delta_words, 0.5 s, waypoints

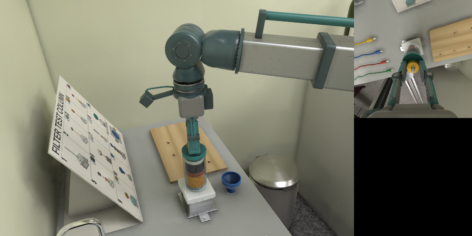R 6 406 568, 1 100 1, -4 0 100, 30. Camera 600, -4 51 86, 100 8 0

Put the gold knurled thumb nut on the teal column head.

R down 1 cw 1 open 13
